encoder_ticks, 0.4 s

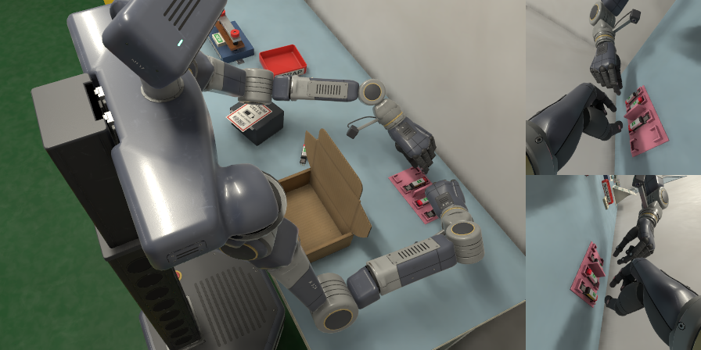R joints 38 38 -35 68 76 -70 -109, 619 -200 68, 62 18 -77, 2 97 24, 10, tips 14 29 124, 15 64 126, 7 44 69, -10 41 61, -22 41 55. L joints 8 52 -52 56 85 -46 -78, 618 -94 81, 38 -34 -86, -2 93 -38, 11, tips 15 -29 124, 15 -65 125, 6 -44 74, -10 -40 66, -22 -39 60. Torso joints 586. Base. Camera -37 -545 1032, 24 52 -82, 91 -42 -1
2483,2478,1655,2822,2912,1248,805,10,14,29,124,15,64,126,7,44,69,-10,41,61,-22,41,55,2136,2636,1460,2682,3010,1521,1163,11,15,-29,124,15,-65,125,6,-44,74,-10,-40,66,-22,-39,60,586,0,0,2048

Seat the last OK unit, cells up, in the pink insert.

2484,2484,1657,2833,2911,1240,820,10,15,29,125,15,64,126,6,44,73,-10,41,65,-22,41,58,2136,2636,1460,2682,3011,1521,1163,11,15,-29,124,16,-64,125,6,-44,74,-10,-40,66,-21,-39,60,586,0,0,2048
